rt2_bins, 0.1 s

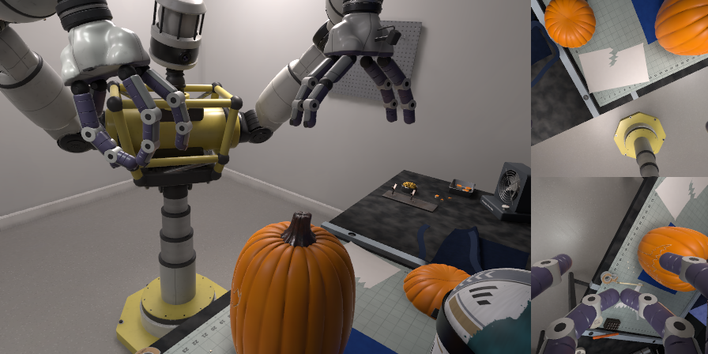R 783 -170 358, 18 30 -94, 46 82 35, 125, tips 29 -80 235, 29 70 235, -29 13 235, -29 -13 235. L 790 308 403, 16 0 -99, 6 -100 1, 202, tips 29 142 215, 29 -142 217, -29 -142 217, -29 142 217. Camera 1496 -209 592, -86 36 -37, 37 93 6

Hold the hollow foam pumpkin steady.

0 135 131 113 140 129 114 97 128 128 128 128 128 128 128 128 128 128 128 128 134 117 126 128 123 127 0 128 128 128 128 128 128 128 128 128 128 128 128
